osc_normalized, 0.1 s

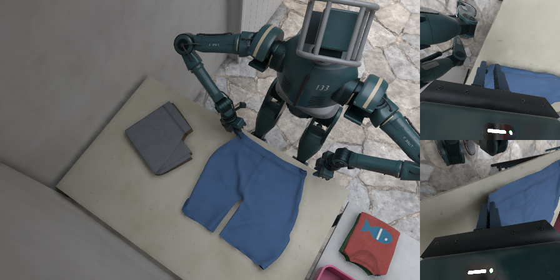R 276 -164 37, 5 49 -87, -1 87 49, 3. L 243 215 61, 9 -20 -98, 96 26 3, 18. Base. Camera 840 119 1498, -30 -25 -92, -57 82 -4

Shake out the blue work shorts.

[0.000, 0.000, 0.000, 0.000, 0.000, 0.000, 1.00, 0.020, -0.011, 0.032, 0.005, 0.005, 0.041, 0.67, 0.000, 0.000, 0.000]
